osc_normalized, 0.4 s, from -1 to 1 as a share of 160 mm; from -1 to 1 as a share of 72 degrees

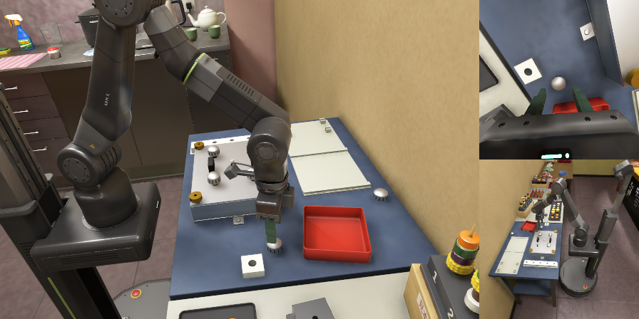R 499 -206 61, 0 1 -100, 33 94 1, 52. Base. Camera 438 -750 608, 0 84 -54, 99 -7 -10

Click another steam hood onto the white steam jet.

[-0.007, -0.001, -0.085, 0.000, 0.000, 0.000, 0.05, 0.000, 0.000, 0.000]
